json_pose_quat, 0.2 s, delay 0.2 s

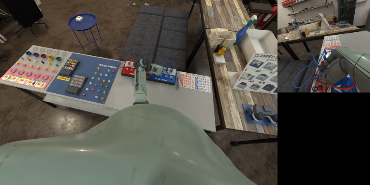R 775 -2 74, 70 -2 -71, -15 -98 -13, 2, tips 18 40 149, 22 66 151, 8 54 75, -14 52 68. Base. Camera 93 15 847, 45 11 -88, 23 -97 0
{"arm": {"position": [0.775, -0.002, 0.074], "rotation": [0.030, -0.921, 0.094, -0.377], "gripper": 0.002, "thumb": [0.018, 0.040, 0.149], "index": [0.022, 0.066, 0.151], "middle": [0.008, 0.054, 0.075], "ring": [-0.014, 0.052, 0.068]}, "base": [0.000, 0.000, 0.000]}

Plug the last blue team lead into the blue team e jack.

{"arm": {"position": [0.775, -0.003, 0.073], "rotation": [0.059, -0.931, 0.104, -0.346], "gripper": 0.000, "thumb": [0.022, 0.061, 0.141], "index": [0.025, 0.044, 0.142], "ring": [-0.013, 0.052, 0.068]}, "base": [0.000, 0.000, -0.001]}
